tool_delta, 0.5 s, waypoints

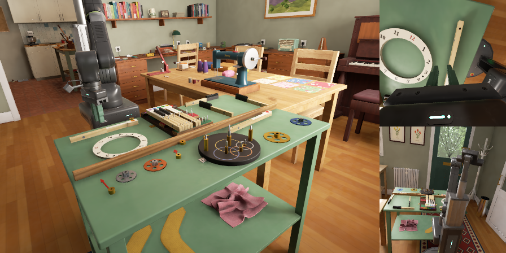R -380 330 885, 1 100 0, -78 0 63, 21. Base. Camera 410, -2 39 92, 100 4 0

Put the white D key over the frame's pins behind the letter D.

R555545513500501528500 B500500500
